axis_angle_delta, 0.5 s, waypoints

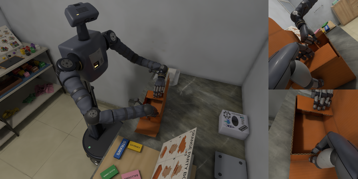R 523 -52 955, -28 0 -96, 28 96 -8, 0, tips 12 40 124, 17 49 125, 7 45 63, -10 43 55, -22 42 50. L 509 152 983, 7 -45 -89, -13 88 -46, 72, tips 15 -4 124, 21 -90 125, 4 -91 125, -12 -91 122, -28 -92 108. Base. Camera 794 -743 1875, -35 66 -67, 89 45 -3

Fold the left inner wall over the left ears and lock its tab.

right position: 0.0 -0.2 -0.9; rotation: -0.21 0.98 -0.02 1.9; gripper: 0.0; thumb: 1.1 3.6 -1.9; index: 0.6 -3.1 -1.8; middle: 0.0 0.0 0.0; ring: 0.0 0.0 0.0; little: 0.1 0.0 0.2
left position: 0.2 -0.2 -1.6; rotation: 0.97 -0.22 0.08 13.6; gripper: 6.3; thumb: 0.0 -0.9 0.0; index: 0.0 0.5 0.0; middle: 0.0 0.2 0.0; ring: 0.0 0.8 0.0; little: 0.0 0.7 0.1
